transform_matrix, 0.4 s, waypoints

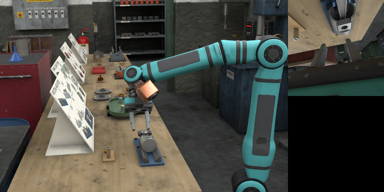R 303 407 114, -57 34 -75, -52 -85 1, 47. Base. Camera -697 1215 603, 74 -61 -27, -64 -77 -2
matrix: 0.636 -0.523 -0.567 0.303 -0.394 -0.852 0.344 0.407 -0.663 0.005 -0.748 0.114; gripper: 0.047
base: 0.000 0.000 0.000

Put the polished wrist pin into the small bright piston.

matrix: 0.837 -0.527 -0.149 0.333 -0.518 -0.850 0.096 0.502 -0.177 -0.003 -0.984 0.106; gripper: 0.035
